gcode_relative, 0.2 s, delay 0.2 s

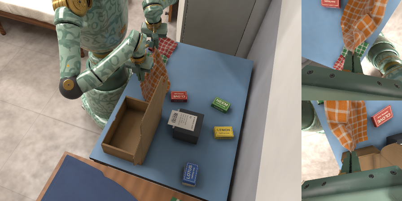R 352 -272 170, 7 0 -100, 100 0 7, 3. L 353 -86 191, 8 1 -100, -98 -19 -8, 2. Base. Camera 639 -946 1063, -19 53 -83, 94 34 0

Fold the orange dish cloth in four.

T1 G91 G1 X6.2 Y3.0 Z23.5 A-0.1 B-1.4 C0.0 S3.2
T2 G91 G1 X6.0 Y9.9 Z24.4 A0.4 B-1.3 C-3.3 S3.0
